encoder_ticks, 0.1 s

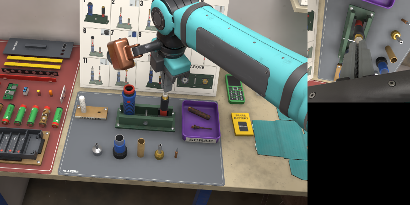R joints 4 7 93 0 79 -84, 732 -44 155, 0 1 -100, -98 18 0, 3. Camera 291 372 814, 49 -42 -77, -60 -80 5
2092,2133,3111,2052,2946,1097,3

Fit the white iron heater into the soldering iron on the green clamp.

2090,2134,3111,2047,2947,1100,22
